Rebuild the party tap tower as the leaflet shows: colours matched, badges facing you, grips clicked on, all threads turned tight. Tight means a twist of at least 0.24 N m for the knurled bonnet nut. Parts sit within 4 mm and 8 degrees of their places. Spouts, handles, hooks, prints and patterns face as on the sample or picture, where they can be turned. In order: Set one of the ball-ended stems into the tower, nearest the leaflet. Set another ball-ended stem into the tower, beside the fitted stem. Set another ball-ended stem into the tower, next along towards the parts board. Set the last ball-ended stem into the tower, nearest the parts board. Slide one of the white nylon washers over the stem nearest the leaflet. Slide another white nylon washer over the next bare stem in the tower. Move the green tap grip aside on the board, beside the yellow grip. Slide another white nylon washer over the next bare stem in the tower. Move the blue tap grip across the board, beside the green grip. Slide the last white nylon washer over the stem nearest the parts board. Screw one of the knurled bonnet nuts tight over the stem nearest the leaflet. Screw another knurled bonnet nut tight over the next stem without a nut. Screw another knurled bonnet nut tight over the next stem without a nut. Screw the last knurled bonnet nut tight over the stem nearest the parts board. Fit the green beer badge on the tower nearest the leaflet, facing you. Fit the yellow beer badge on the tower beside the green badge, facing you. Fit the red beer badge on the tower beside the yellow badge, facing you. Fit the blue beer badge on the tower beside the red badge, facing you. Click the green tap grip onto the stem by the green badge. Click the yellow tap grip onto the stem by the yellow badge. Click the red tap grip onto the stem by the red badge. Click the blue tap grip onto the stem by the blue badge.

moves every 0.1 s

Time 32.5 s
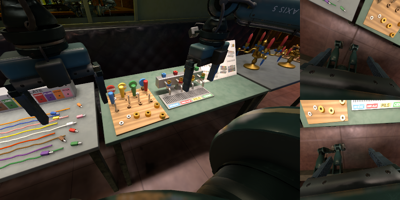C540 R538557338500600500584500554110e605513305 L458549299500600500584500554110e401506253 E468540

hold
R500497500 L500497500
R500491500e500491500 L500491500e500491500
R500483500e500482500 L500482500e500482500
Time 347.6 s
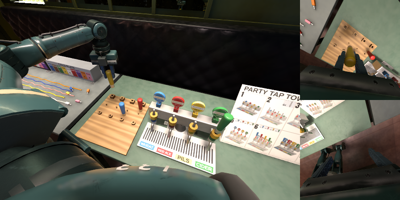C545 R613555244500600500586500449110e613511170 L448589380501600500600499505029e401541322 E532545

L544478473500500500500
L548487471
L549490470
L549490469
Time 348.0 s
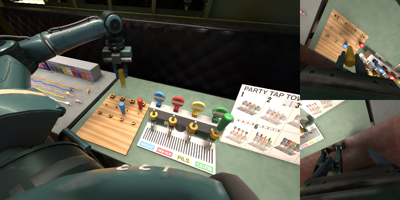C545 R613555244500600500586500449110e613511170 L468582368500600500600500505029e406541327 E532545

L549490469e525495515
L549491469e529493517
L549490470
L549490469
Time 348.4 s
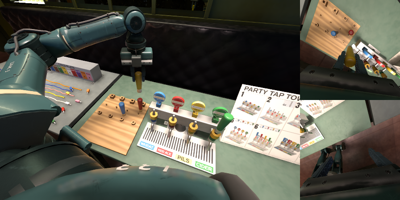C545 R613555244500600500586500449110e613511170 L488577355499600500600501505029e418539334 E532545

L549490469
L549490469
L549490470e545490511
L549490470
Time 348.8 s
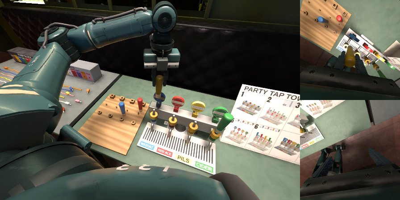C545 R613555244500600500586500449110e613511170 L509573343499600500600501505029e436536340 E532545

L549490469
L549490469
L549491469
L547494470e548485494
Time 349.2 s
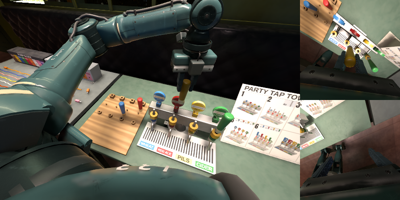C545 R613554244500600500586500449110e613511170 L530569330499600501600501505029e459532342 E532545

L540508474e538487493
L530524481e527501495
L517533490e515511498
L506531497e503515501
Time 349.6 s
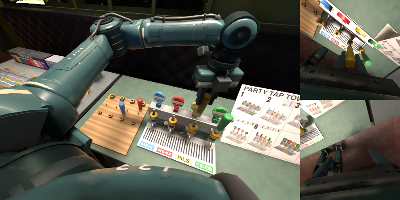C545 R613555244500600500586500449110e613511170 L543577322499600501600501505029e471531340 E532545

L500523499e498513502
L499514500e499508501
L499506500e500501500
L500502500
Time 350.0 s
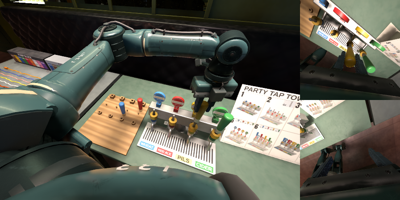C545 R613555244500600500586500449110e613511170 L543584322499600501600501505029e471535340 E532545

hold
hold
L500503500
L500506500
L500509500
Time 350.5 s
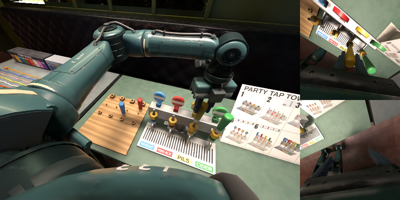C545 R613555244500600500586500449110e613511170 L544585322499600501600501505029e471535340 E532545

L499510500
L499510500
L500510500
L501508500
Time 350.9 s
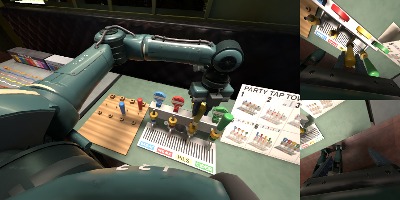C545 R613555244500600500586500449110e613511170 L543590322499600501600501505029e471537340 E532545

L500506500
L500503500
hold
hold
L500504500
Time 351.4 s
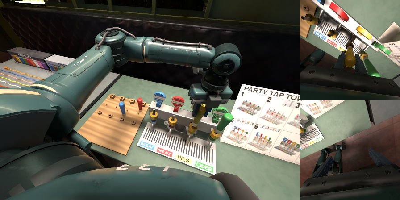C545 R613555244500600500586500449110e613511170 L544591322500600501600500505029e471538340 E532545

L500508500
L499512500
L499517500
L499519500
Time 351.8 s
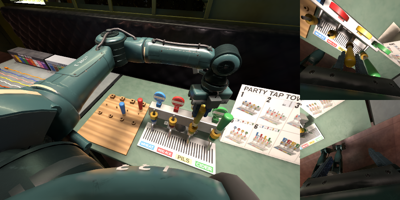C545 R613555244500600500586500449110e613511170 L544591322500600502600500505029e472539341 E532545

L499521501
hold
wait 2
L499517500
L499513500
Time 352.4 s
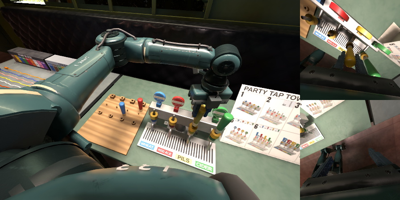C545 R613555244500600500586500449110e613511170 L544591322500600502600500505029e472539341 E532545

L499506501
L500500501
L500497500
L500494500
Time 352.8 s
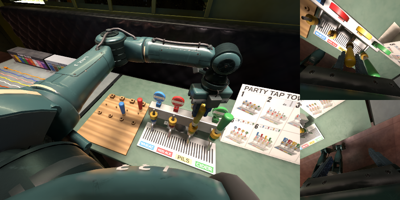C545 R613555244500600500586500449110e613511169 L544591322499600501600501505029e471539340 E532545

hold
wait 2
L500499500
L500502500500500500515
hold
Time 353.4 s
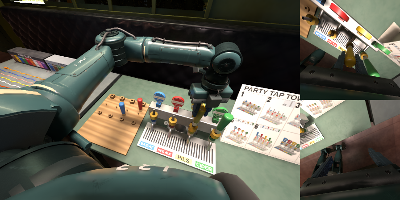C545 R613555244500600500586500449110e613511170 L544591322499600501600501505032e471539340 E532545

hold
hold
hold
hold
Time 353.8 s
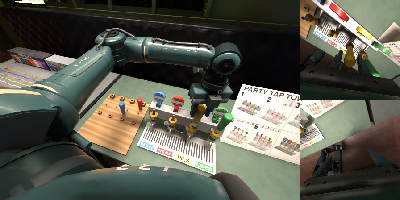C545 R613555244500600500586500449110e613511170 L544591322499600500600501505044e471539340 E532545

hold
hold
hold
hold
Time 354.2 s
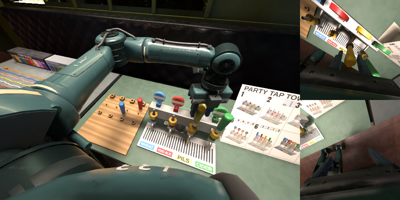C545 R613555244500600500586500449110e613511170 L544591322499600501600501505044e471539340 E532545

hold
hold
hold
hold
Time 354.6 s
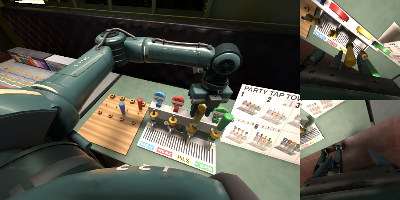C545 R613555244500600500586500449110e613511170 L544591322499600500600501505044e471539340 E532545

L500494500
L500486500
L500472500
L497462502
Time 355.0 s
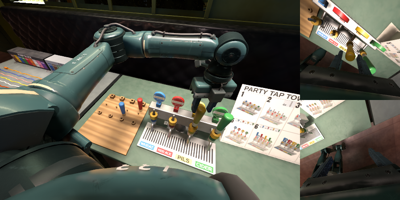C545 R613555244500600500586500449110e613511170 L544583322499600500600500505044e471536340 E532545

L487462511e487479501
L476472521
L466491529
L461509533
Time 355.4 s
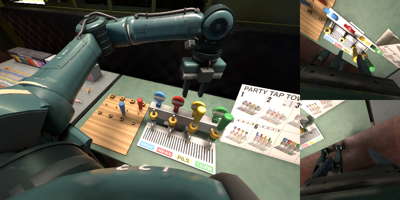C545 R613555244500600500586500449110e613511170 L532574331500600500600500505044e462531341 E532545

L459518534
L459519534
L459518534e458509498
L459518534e458506495
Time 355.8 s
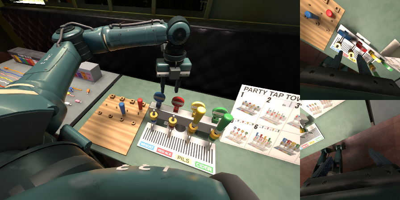C545 R613556244500600500586500449110e613512170 L515583345500600500600500505044e443537342 E532545

L459518534
L459518534
L459518535
L459519534
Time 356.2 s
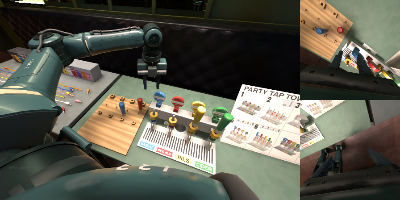C545 R613555244500600500586500449110e613511170 L497590359500600500600500505044e427540338 E532545

L461523532
L464528529
L475536521
L486541512e495511497
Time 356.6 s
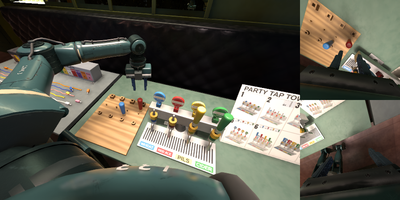C545 R613555244500600500586500449110e613511170 L485603370500600499600500505044e419544334 E532545

L494539504e499509499
L498532501e501507500
L500522499
L501513500
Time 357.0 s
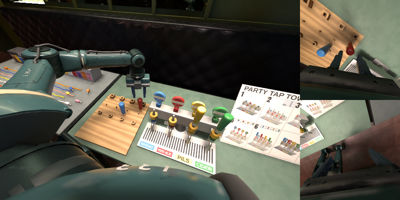C545 R613555244500600500586500449110e613511170 L484615370500600500600500505044e419547334 E532545

hold
hold
L500500500
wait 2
L500504500
L500509500
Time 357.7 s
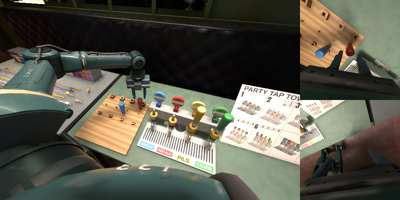C545 R613555244500600500586500449110e613511170 L484616371500600500600500505044e419548334 E532545

L500516500
L500521500
L500523500
L500520500
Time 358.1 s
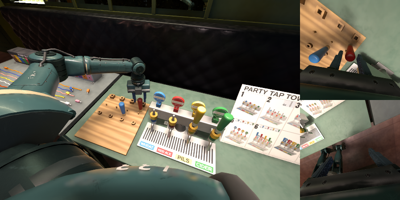C545 R613555244500600500586500449110e613511170 L484624371500600500600500505044e420551335 E532545

L500514500
L500509500
hold
L500501500
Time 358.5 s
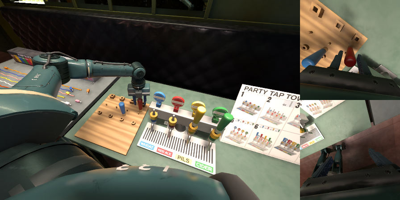C545 R613555244500600500586500449110e613511170 L484629371500600500600500505044e421553335 E532545

hold
L500500500500500500460
L500500500500500500460
L500500500500500500461
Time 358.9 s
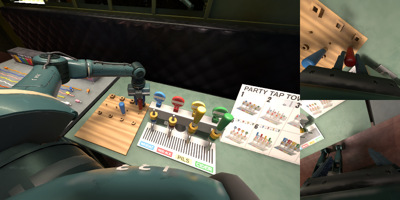C545 R613555244500600500586500449110e613511170 L484629371500600500600500505030e421553335 E532545

hold
hold
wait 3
L500494500
L500486500
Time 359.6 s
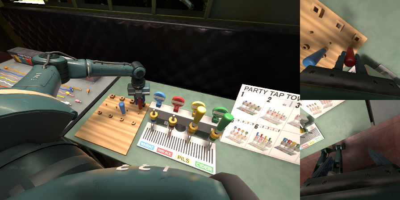C545 R613555244500600500586500449110e613511170 L484627371500600500600500505029e421553335 E532545

L500472501
L500460500
L501450500e495480500
L501447500
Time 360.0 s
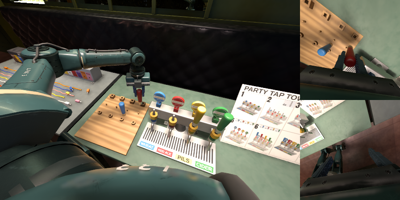C545 R613555244500600500586500449110e613511170 L484609371500600500600500505029e419547334 E532545

L500445501
L500445500
L503445498
L507448493
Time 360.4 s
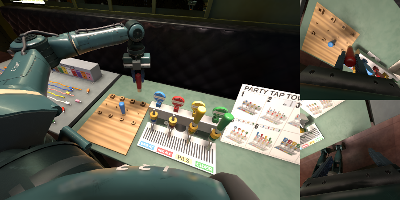C545 R613555244500600500586500449110e613511170 L484586370500600500600500505029e418540334 E532545

L517458482
L527471471e515487506
L534483463e518490507
L537491460e523492508
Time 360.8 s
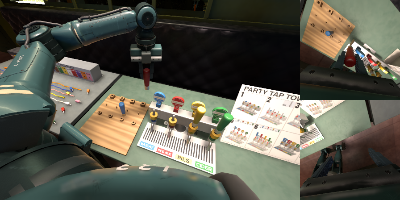C545 R613555244500600500586500449110e613511170 L496575357500600500600500505029e424535337 E532545

L538494459
L538494459
L537494459
L537496460
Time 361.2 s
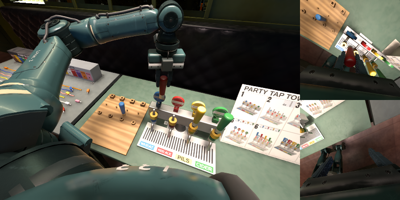C545 R613555244500600500586500449110e613511170 L512573340499600500600501505029e437533340 E532545

L534504463
L528513468
L518521480e518506502
L509524490e509507501
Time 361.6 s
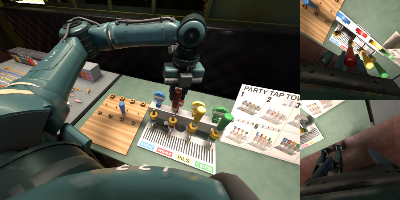C545 R613555244500600500586500449110e613511170 L522579329499600500600501505029e449533342 E532545

L503520497e500508501
L500513499e500504500
L499506500e499502500
hold
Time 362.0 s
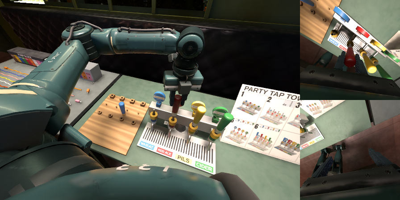C545 R613555244500600500586500449110e613511170 L523584329499600500600501505029e449536342 E532545

hold
hold
L500503501
L500506501
L500509500
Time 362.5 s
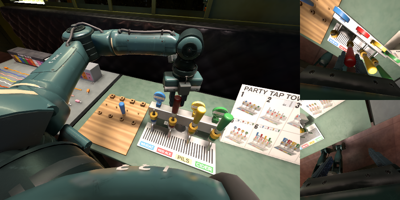C545 R613555244500600500586500449110e613511170 L523586329499600500600501505029e449536342 E532545

L500510500
L500510500
L500509500
L500508500
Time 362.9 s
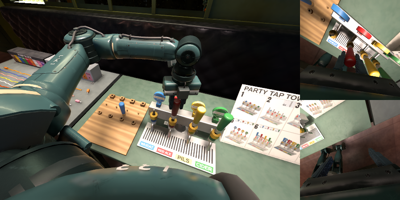C545 R613555244500600500586500449110e613511170 L523590329499600500600501505029e449538342 E532545

L500507500
hold
hold
hold
L500504500
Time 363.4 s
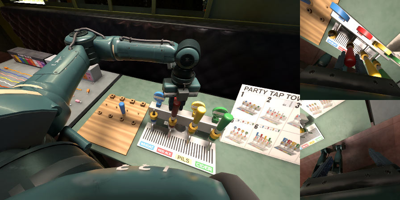C545 R613555244500600500586500449110e613511170 L523591329499600500600501505029e449539342 E532545

L500508500
L500512500
L500517500
L500519500
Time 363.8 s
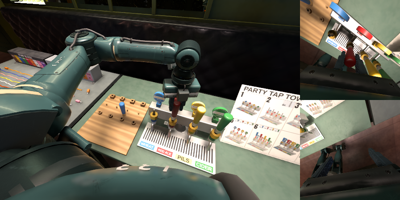C545 R613555244500600500586500449110e613511170 L523592330499600501600501505029e450540343 E532545

L499520500
hold
hold
L499517500
L499513500
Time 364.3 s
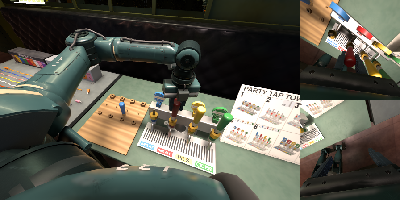C545 R613555244500600500586500449110e613511170 L523592329500600501600500505029e450540343 E532545

L499506500
L499500500
L500497500
L500495500
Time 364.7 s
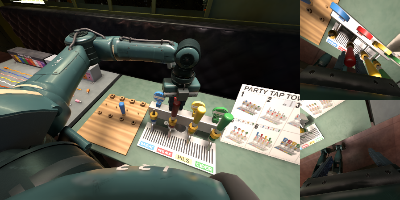C545 R613555244500600500586500449110e613511169 L523591329499600500600501505029e449540342 E532545

L500495500
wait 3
L500500499
L500502499500500500515
hold
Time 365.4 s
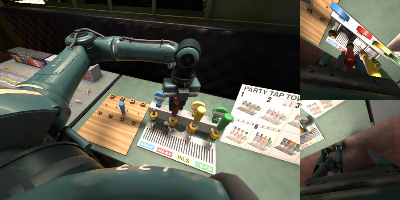C545 R613555244500600500586500449110e613511170 L523591329499600500600501505033e449540342 E532545

hold
hold
hold
hold
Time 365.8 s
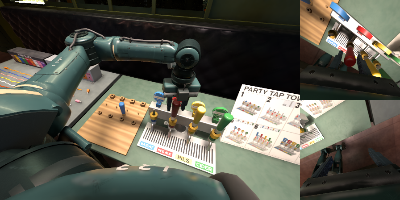C545 R613555244500600500586500449110e613511170 L523591329499600500600501505044e449540342 E532545

hold
hold
hold
hold
